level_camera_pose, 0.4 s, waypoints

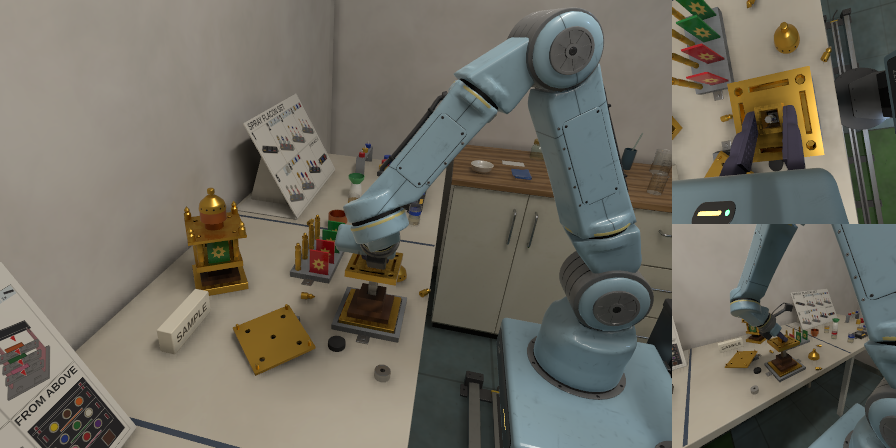R 103 446 726, 17 76 62, 96 0 -27, 27. Base. Camera 590, 2 46 89, 100 -3 0
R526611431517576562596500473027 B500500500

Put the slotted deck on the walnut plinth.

R526624431517576563596500474016
